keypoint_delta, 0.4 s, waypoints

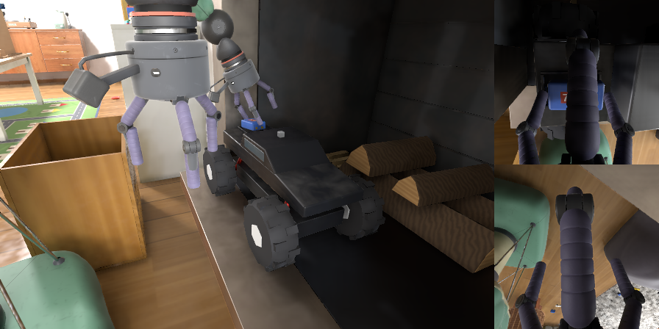R -82 157 319, 1 100 0, 100 -1 -9, 102. L 37 217 752, 44 90 4, 75 -34 -56, 88. Camera 426, 0 44 90, 100 0 0

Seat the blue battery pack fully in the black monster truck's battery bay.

R500500500 L495506511488504509514493490
